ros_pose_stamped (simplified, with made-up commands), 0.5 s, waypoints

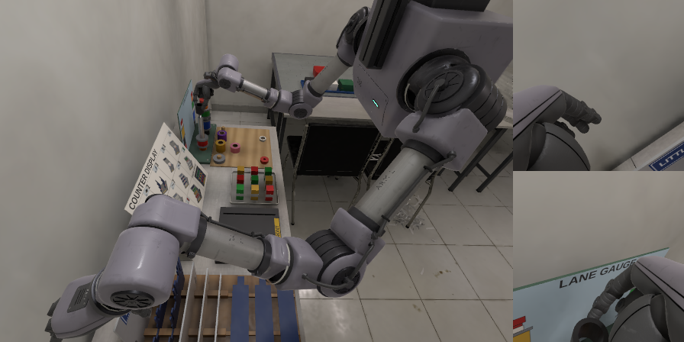R 583 -416 1073, 26 23 -94, 63 -78 -2, 19, tips 14 21 124, 22 65 125, 5 45 63, -12 43 56, -28 40 50. L 615 441 1146, 0 -2 -100, -100 1 0, 96, tips 15 12 123, 26 -105 124, 5 -106 125, -16 -106 122, -40 -102 103. Base. Camera 402 605 1633, -7 -73 -68, -100 3 7
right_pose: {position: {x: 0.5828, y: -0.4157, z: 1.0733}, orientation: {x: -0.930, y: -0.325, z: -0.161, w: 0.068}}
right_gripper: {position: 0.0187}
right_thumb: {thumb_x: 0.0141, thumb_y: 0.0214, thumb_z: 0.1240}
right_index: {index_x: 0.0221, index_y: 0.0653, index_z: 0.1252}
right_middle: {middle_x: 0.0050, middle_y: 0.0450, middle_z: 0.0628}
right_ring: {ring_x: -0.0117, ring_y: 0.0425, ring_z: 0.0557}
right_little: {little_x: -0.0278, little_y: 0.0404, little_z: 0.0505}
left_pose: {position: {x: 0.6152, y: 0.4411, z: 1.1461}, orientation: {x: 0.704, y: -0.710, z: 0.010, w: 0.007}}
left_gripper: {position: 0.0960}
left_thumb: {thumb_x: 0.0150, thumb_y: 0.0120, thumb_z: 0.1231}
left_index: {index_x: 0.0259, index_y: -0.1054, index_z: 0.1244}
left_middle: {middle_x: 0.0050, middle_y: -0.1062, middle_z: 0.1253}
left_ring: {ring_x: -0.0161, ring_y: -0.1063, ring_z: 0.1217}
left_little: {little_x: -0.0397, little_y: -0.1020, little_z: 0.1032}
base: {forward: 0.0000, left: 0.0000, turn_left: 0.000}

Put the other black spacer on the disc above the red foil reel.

right_pose: {position: {x: 0.5846, y: -0.4150, z: 1.0093}, orientation: {x: -0.930, y: -0.324, z: -0.162, w: 0.068}}
right_gripper: {position: 0.0034}
right_thumb: {thumb_x: 0.0165, thumb_y: 0.0348, thumb_z: 0.1213}
right_index: {index_x: 0.0211, index_y: 0.0527, index_z: 0.1215}
right_middle: {middle_x: 0.0050, middle_y: 0.0451, middle_z: 0.0628}
right_ring: {ring_x: -0.0116, ring_y: 0.0426, ring_z: 0.0556}
right_little: {little_x: -0.0274, little_y: 0.0397, little_z: 0.0511}
base: {forward: 0.0001, left: -0.0001, turn_left: 0.000}
